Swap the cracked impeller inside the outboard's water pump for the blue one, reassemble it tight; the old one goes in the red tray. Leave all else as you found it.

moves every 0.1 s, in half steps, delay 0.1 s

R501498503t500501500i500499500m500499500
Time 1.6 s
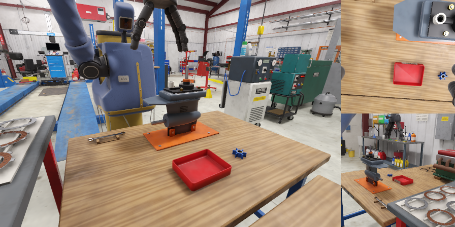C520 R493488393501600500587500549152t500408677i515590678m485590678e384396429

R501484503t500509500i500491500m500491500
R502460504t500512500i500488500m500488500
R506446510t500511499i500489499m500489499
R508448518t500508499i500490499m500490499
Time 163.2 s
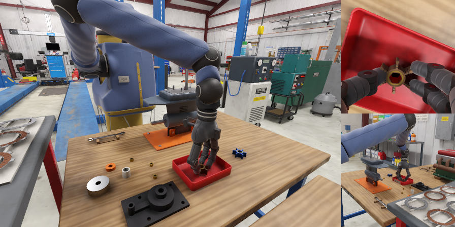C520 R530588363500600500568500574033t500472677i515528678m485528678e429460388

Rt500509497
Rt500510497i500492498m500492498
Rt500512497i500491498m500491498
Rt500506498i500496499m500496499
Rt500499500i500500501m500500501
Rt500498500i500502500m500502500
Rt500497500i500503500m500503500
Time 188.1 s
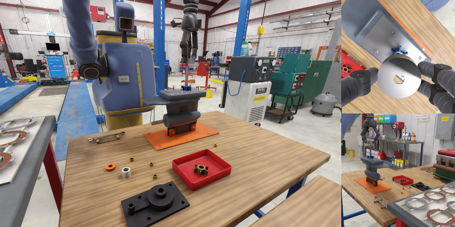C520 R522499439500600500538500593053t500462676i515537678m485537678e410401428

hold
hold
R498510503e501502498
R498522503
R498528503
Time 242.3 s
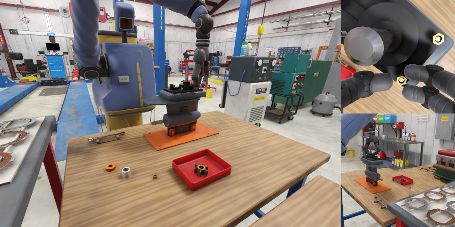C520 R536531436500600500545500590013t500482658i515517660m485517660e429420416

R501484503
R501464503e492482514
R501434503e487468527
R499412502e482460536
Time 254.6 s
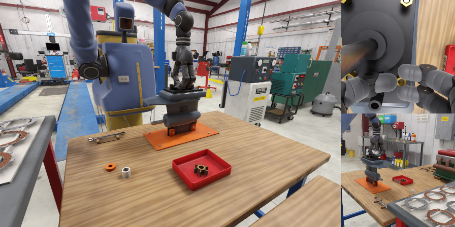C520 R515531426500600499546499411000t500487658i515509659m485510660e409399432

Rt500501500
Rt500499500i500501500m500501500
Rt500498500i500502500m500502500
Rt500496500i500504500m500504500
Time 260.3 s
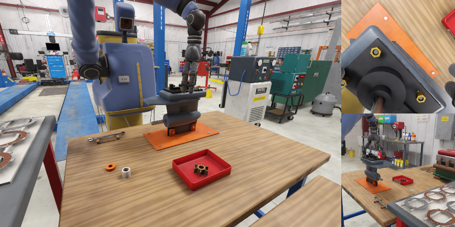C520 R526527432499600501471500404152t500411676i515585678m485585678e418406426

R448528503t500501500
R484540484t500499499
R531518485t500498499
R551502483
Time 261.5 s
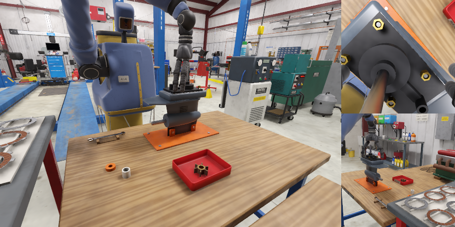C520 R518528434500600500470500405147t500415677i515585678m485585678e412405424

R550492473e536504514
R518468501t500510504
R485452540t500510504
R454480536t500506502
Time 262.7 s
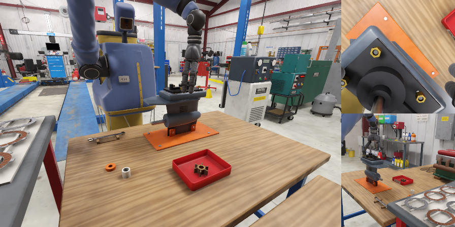C520 R526526433499600500471500404150t500413676i515585678m485585678e415404427

R450528504t500501500e470506476
R487540483t500499499e501516478
R531518485t500497499e531514497
R551502483e543512506
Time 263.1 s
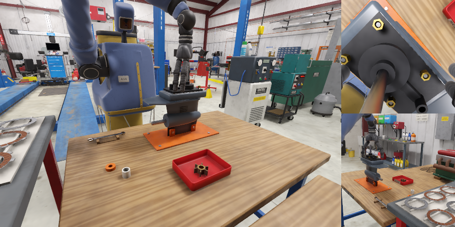C520 R518528434500600500470500405147t500415677i515585678m485585678e412405424

R550492473
R520470502t500510504
R484452541t500510504
R454480536t500506502
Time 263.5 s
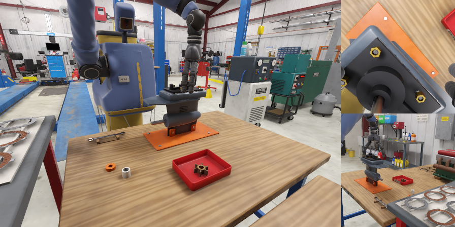C520 R526526433499600500471500404150t500413677i515585678m485585678e415404427

R450528504t500501500
R487540483t500498499
R529518485
R549500482
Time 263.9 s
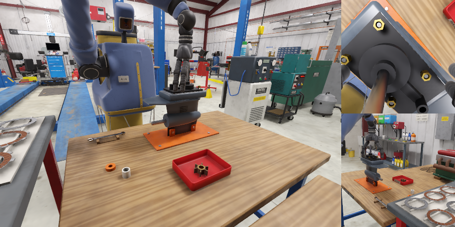C520 R519529434500600500471500404149t500414677i515585678m485585678e414406424

R550492473
R520470502t500510504
R488448541t500510504
R480452548e479474525
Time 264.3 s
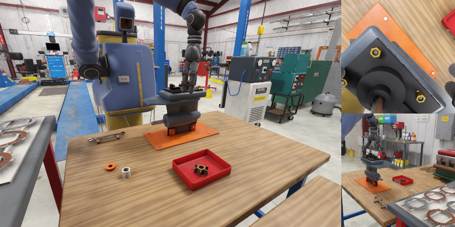C520 R526527432499600501471500404151t500411676i515585678m485585678e418406425

Rt500500499
R503498506t500498499
hold
hold
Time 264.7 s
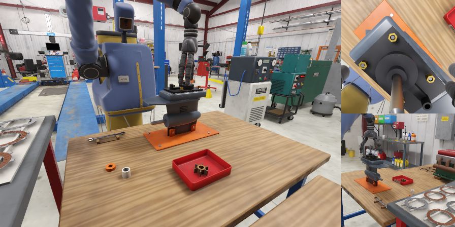C520 R523521438500600500470500405148t500415677i515585678m485585678e415402429

hold
hold
R500496504
hold
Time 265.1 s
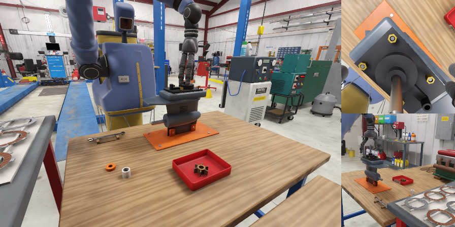C520 R524521438500600500470500405149t500414677i515585678m485585678e415402429

hold
hold
R475528491
R456552480
R481542480
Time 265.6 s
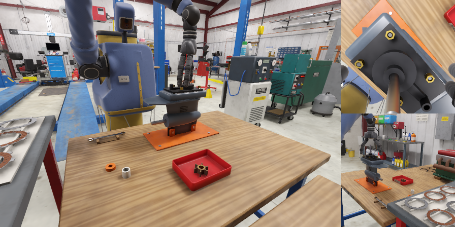C520 R520525437500600500470500405149t500414677i515585678m485585678e414403428

R526514487
R550500485
R550492473
R520470502t500509503
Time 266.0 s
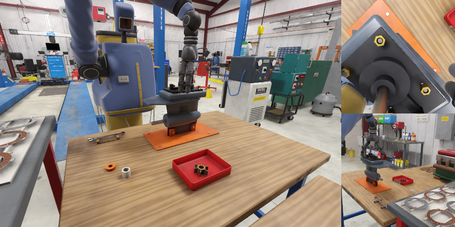C520 R526528432499600500471500404152t500407674i515585678m485585678e418406425

R484452541t500509503
R454480536
R450528504t500500501e467506477
R486540485t500498500
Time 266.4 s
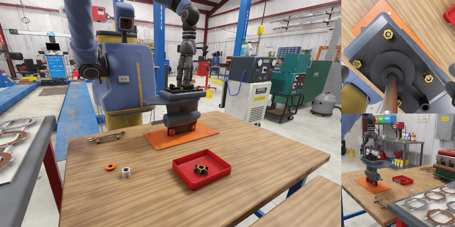C520 R519526436500600499470500405147t500415677i515585678m485585678e411404425

R528518486
R549502482
R548492472t500504501
R517468503t500509503
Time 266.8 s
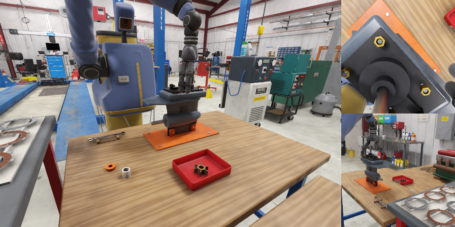C520 R524529433500600500471500404152t500406674i515585678m485585678e416406425

R484452541t500509503
R454480536
R450530504t500501500
R487540483t500499499
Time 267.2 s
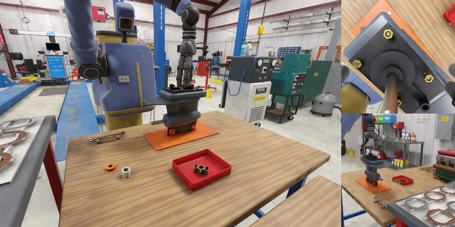C520 R518526436500600499470499405147t500416677i515585678m485585678e411404425

R529518485t500498499
R549500482
R549490475
R519470504t500509504e506488517
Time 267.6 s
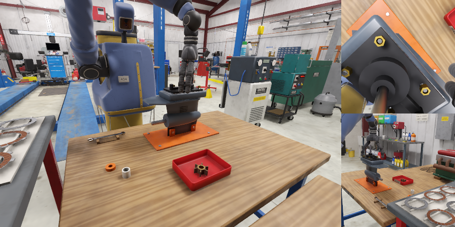C520 R525528432500600500471500404152t500407674i515585678m485585678e418407425

R484454541t500509504
R454482536t500503501
R451528502t500499500
R487540483
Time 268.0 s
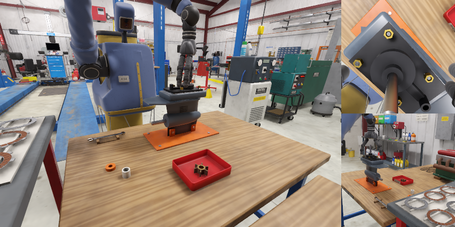C520 R519526436500600499470499405148t500415677i515585678m485585678e411404425

R529518485
R549500482
R547492474t500505501
R516470504t500510503
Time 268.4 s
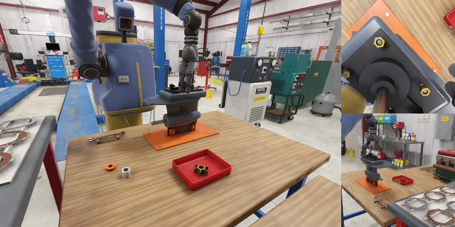C520 R525528433500600500471500404152t500406674i515585678m485585678e416406424

R484452541t500509503
R454480536t500503501
R450528504t500499500e467506477
R486540485
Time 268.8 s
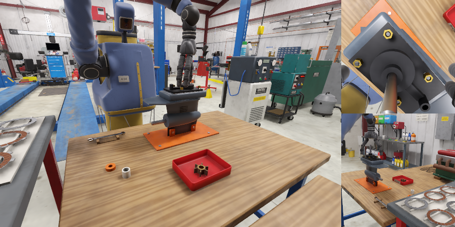C520 R520524437500600499470499405147t500415677i515585678m485585678e413403426

R531520485
R549502482
R547490474
R517468503t500509503
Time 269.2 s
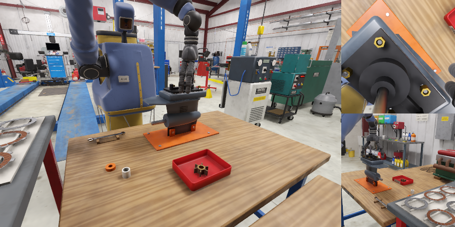C520 R525528433500600500471500404152t500406674i515585678m485585678e416406424

R484452541t500508503
R454482536t500503501
R450530504t500499500
R486540485
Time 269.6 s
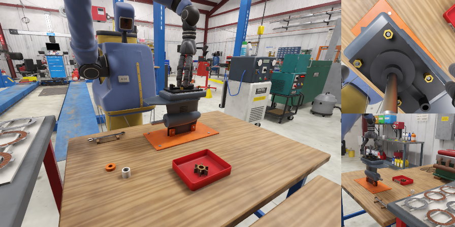C520 R519526436500600499470499405148t500415677i515585678m485585678e411405424

R529518485
R549500482
R548492472e534504513
R517470503t500509503
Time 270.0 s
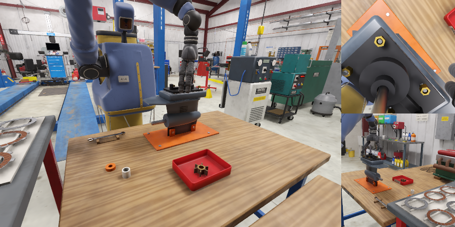C520 R526528432500600501471501404152t500407675i515585678m485585678e418407425

R484452541t500509503
R454482536t500503501
R450530504t500499500
R487540483
